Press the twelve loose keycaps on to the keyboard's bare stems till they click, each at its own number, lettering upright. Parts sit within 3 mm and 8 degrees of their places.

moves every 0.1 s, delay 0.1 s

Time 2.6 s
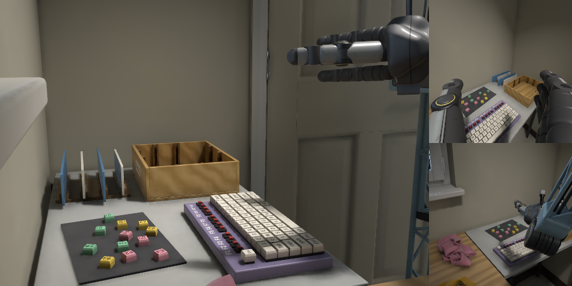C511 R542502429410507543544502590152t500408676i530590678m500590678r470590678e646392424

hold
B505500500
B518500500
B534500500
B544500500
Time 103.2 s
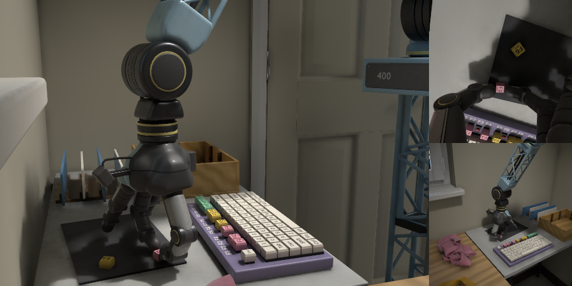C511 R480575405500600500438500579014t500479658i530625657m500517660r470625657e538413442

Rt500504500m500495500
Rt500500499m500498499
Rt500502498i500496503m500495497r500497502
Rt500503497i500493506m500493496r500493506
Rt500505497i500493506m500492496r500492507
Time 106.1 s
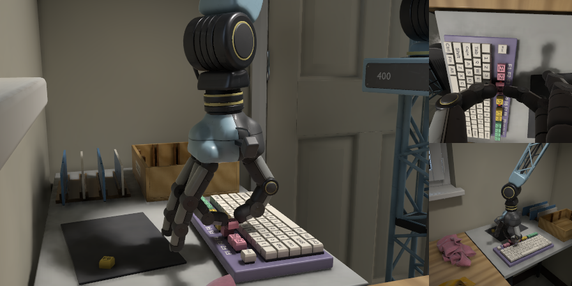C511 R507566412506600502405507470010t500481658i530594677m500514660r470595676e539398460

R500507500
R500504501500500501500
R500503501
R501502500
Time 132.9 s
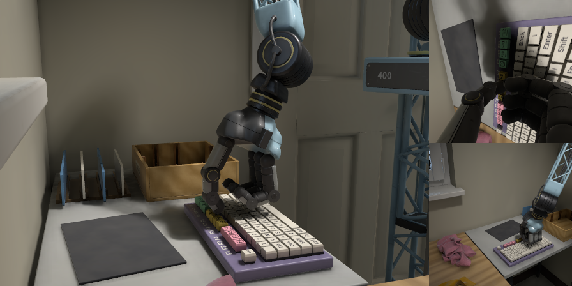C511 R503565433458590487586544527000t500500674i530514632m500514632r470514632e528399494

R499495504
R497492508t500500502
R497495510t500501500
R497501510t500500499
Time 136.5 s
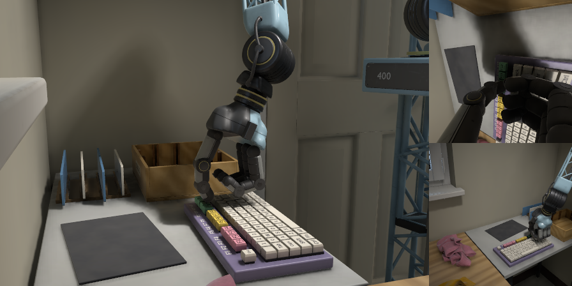C511 R498564449459590487586543527000t500500676i530514632m500514632r470514632e529397507

R499519500
R500517501
R501509501
R501500502t500502503
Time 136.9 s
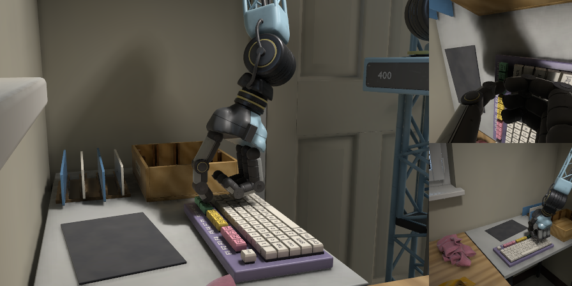C511 R498565449458590487586544527000t500499674i530514632m500514632r470514632e529398507

R499495505
R498492508
R497495510t500501500
R497502511t500500499
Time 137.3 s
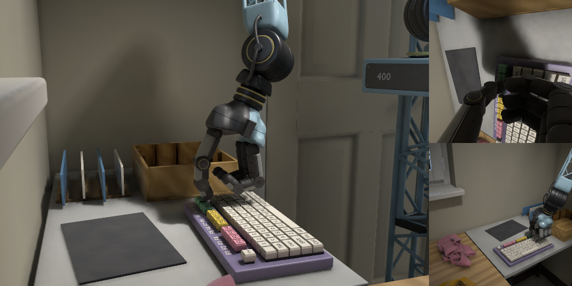C511 R498563451460591487586542527000t500500677i530514632m500514632r470514632e531395508

R497509507
R499513502
R499515499
R499519499
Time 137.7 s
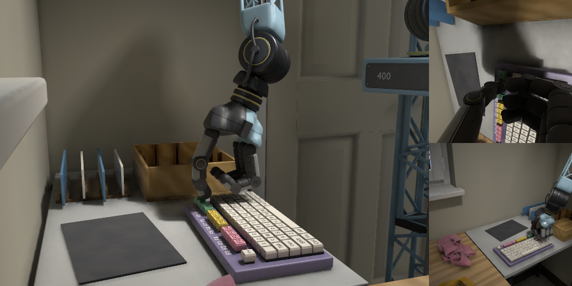C511 R497564454459590487586543527000t500500675i530514632m500514632r470514632e530397511

R499519499
R500517500
R501509500t500501503
R502500501
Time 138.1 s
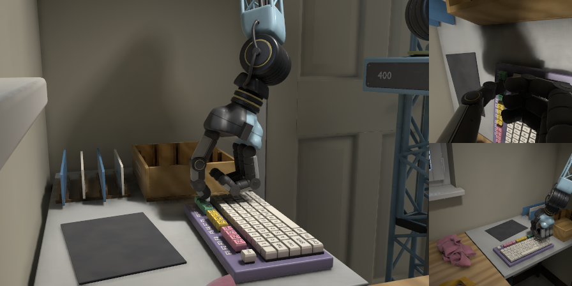C511 R497565453458590487586544527000t500500673i530514632m500514632r470514632e529398511

R500495504t500501503e506494502
R498492508e507492506
R497495510t500501500e504495508
R497502510t500500499e499502508
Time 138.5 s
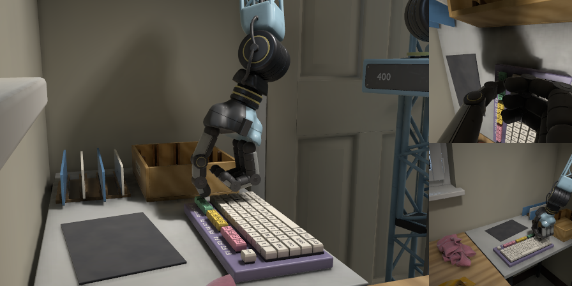C511 R497563455460591487586542527000t500500677i530514632m500514632r470514632e532395512

R497509506e493509507
R498513503e489513504
R499515500e488516503
R498519500t500499501e486519503
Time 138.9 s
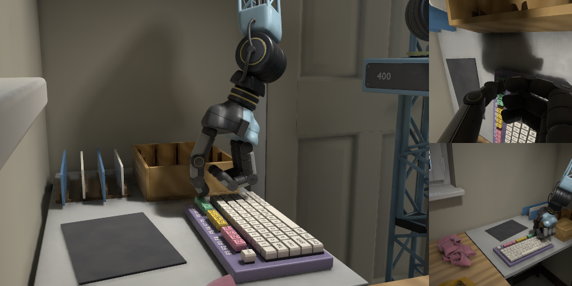C511 R496564458459590487586543527000t500501675i530514632m500514632r470514632e530396514

R499519500e487518502
R499517501e490514501
R501509501t500500503e497506499
R502500501t500501503e503497498
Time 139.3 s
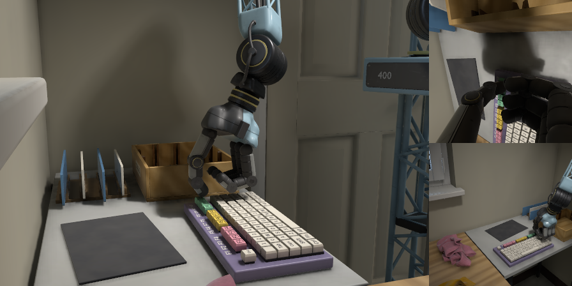C511 R495565458459590487586543527000t500500673i530514632m500514632r470514632e530398515

R501495501t500501503e506493497
R500492500e507491497
R500493500e505493497
R500497500t500500499e501497498
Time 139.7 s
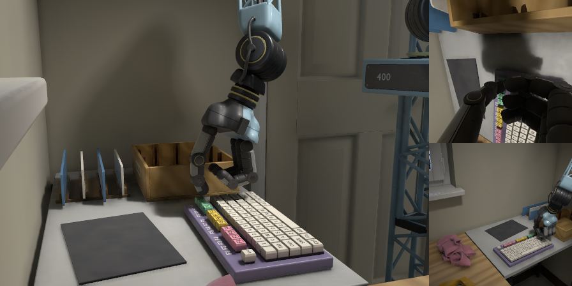C511 R496563458460591487587542527000t500500677i530514632m500514632r470514632e532395514

hold
hold
R500493500
R501486500
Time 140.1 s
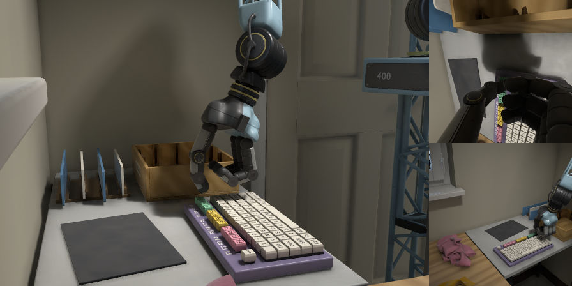C511 R496562458460591487587542527000t500500676i530514632m500514632r470514632e533394514

R504474501
R507463502e536465494
R513455503e544461502
R518453505e548462511
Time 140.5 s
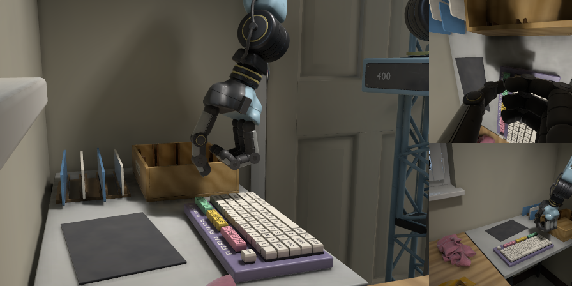C511 R497551459460591487586542527000t500500676i530514632m500514632r470514632e543383512

R523455507e550465515
R524459507e550469513
R520470506e541476505
R513482504e529484497
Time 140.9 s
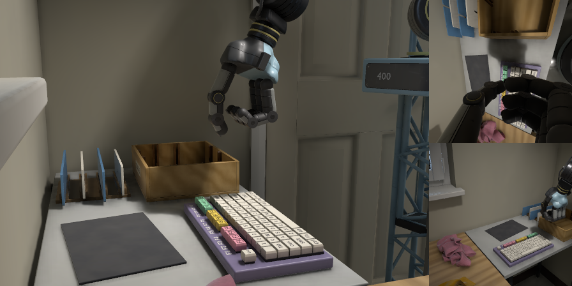C511 R506532461459590487586543527000t500500676i530514632m500514632r470514632e565368517

R506493501e515492496
hold
hold
hold
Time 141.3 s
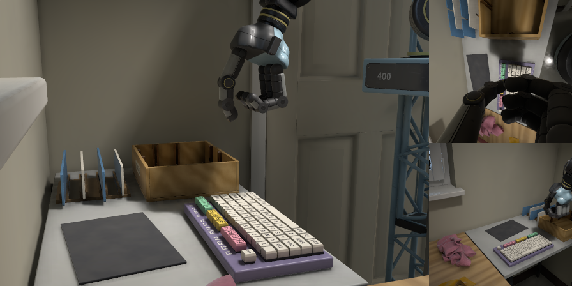C511 R510527462460591487586542527000t500500676i530514632m500514632r470514632e573363516

Rt500495502i500501505m500501505r500501505
Rt500473508i500511525m500512525r500512525
Rt500441509i500540544m500541544r500541544
Rt500426503i500561540m500561540r500561540
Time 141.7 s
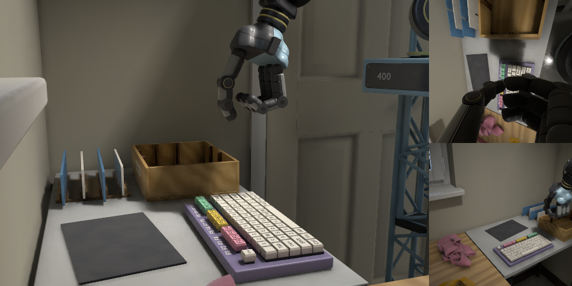C511 R510527462460591487587542527000t500495678i530516640m500516640r470516640e572363516

Rt500433495i500564521m500564521r500564521
Rt500451490
hold
Ri500506499m500506499r500506499
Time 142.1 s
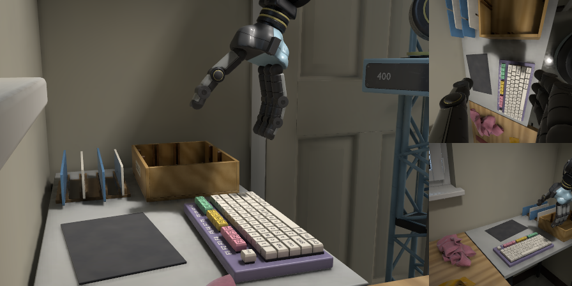C511 R510527462460591487587542527140t500421681i530584679m500584679r470584679e572363516

hold
hold
Rt500499499
hold
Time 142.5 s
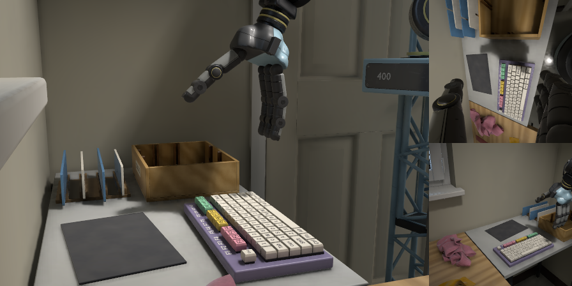C511 R510527462460591487587542527152t500408677i530590678m500590678r470590678e572363516

hold
hold
hold
hold
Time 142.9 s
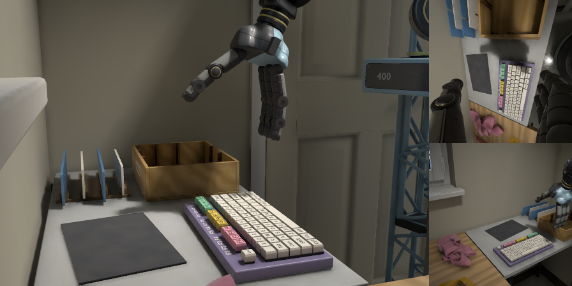C511 R510527462460591487587542527152t500408676i530590678m500590678r470590678e572363516

hold
hold
hold
hold
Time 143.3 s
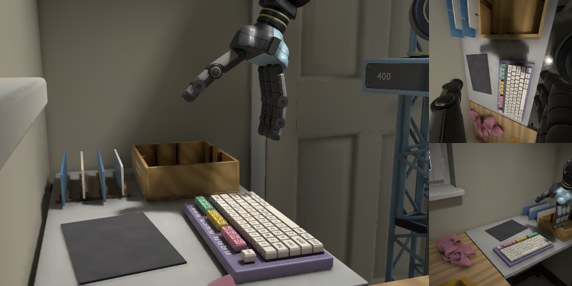C511 R510527462460591487587542527152t500408676i530590678m500590678r470590678e572363516

done
